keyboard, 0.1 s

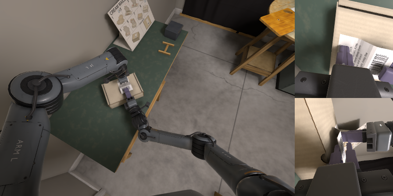R -129 676 321, -40 3 92, -1 -100 3, 13. L -161 682 404, -9 97 22, 39 24 -89, 0. Base. Head -8 68. Camera 767, 0 93 38, 100 0 0

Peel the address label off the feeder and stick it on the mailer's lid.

-
